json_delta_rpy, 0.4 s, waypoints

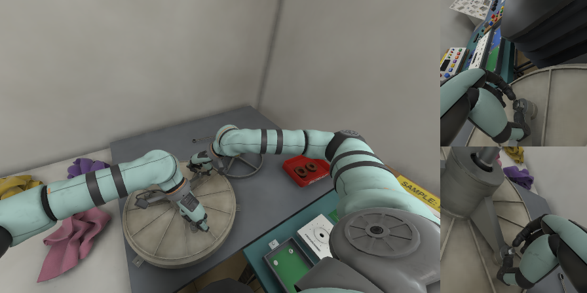R 477 -191 68, 0 0 -100, 72 70 0, 11, tips 15 23 91, 15 56 91, 6 37 62. L 317 -103 70, 0 0 -100, 86 51 0, 11, tips 14 -21 90, 16 -54 91, 6 -36 57. Base. Head -30 38. Camera 116 -45 561, 62 -39 -68, -49 -87 4

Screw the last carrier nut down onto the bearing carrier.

{"right": {"position": {"x": 0.0, "y": 0.7, "z": 0.1}, "rotation": {"roll": -0.1, "pitch": 0.0, "yaw": 0.0}, "grip": 0.14, "thumb": {"thumb_x": 0.1, "thumb_y": 0.0, "thumb_z": 0.1}, "index": {"index_x": 0.6, "index_y": 0.1, "index_z": 0.1}, "middle": {"middle_x": 0.0, "middle_y": 0.1, "middle_z": -0.1}}, "left": {"position": {"x": 2.3, "y": 2.9, "z": -0.9}, "rotation": {"roll": 0.0, "pitch": -0.4, "yaw": 49.9}, "grip": 0.12, "thumb": {"thumb_x": 1.0, "thumb_y": -1.5, "thumb_z": 0.0}, "index": {"index_x": -1.0, "index_y": -1.1, "index_z": 0.2}, "middle": {"middle_x": 0.0, "middle_y": 0.0, "middle_z": 3.6}}, "head": {"pan": -0.1, "tilt": 0.0}}
